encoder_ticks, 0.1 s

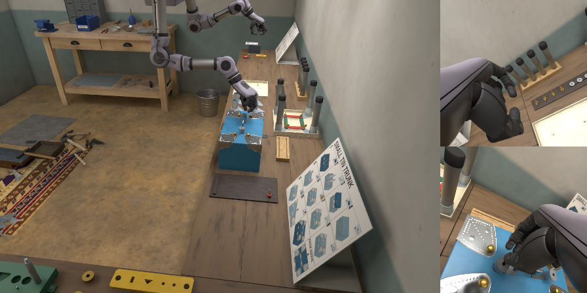R joints -7 12 98 -4 -57 25, 446 -371 1001, 1 -2 -100, 95 -32 1, 5, tips 15 37 124, 21 58 125, 5 57 125, -11 41 62, -27 38 56. L joints -3 24 123 15 -79 17, 461 359 1163, 5 0 -100, -100 -8 -5, 7, tips 15 -31 108, 22 -62 109, 5 -43 74, -11 -40 66, -27 -38 59. Torso joints 717. Base. Camera 492 -1648 1623, -11 83 -55, 99 14 0
1971,2179,3167,2003,1403,2327,5,15,37,124,21,58,125,5,57,125,-11,41,62,-27,38,56,2016,2319,3448,2216,1148,2244,7,15,-31,108,22,-62,109,5,-43,74,-11,-40,66,-27,-38,59,717,0,0,2048

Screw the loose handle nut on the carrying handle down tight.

1971,2183,3186,2008,1383,2325,8,15,36,125,21,58,126,5,58,125,-11,40,66,-27,37,60,2017,2319,3448,2216,1148,2244,7,15,-31,108,22,-63,109,5,-44,74,-11,-40,65,-27,-38,60,717,0,0,2048
